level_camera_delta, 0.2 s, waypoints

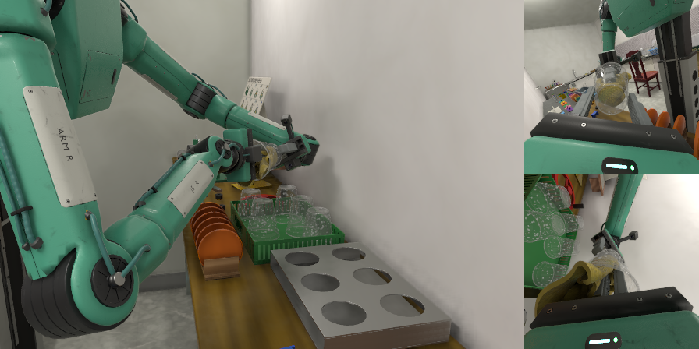R -1 180 965, 49 10 87, -8 -98 16, 8. L 22 194 1001, -48 -9 -87, -78 51 37, 59. Base. Camera 452, 0 23 97, 100 0 0

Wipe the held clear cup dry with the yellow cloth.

R502501504501500500497 L499499498524505546498 B500500500
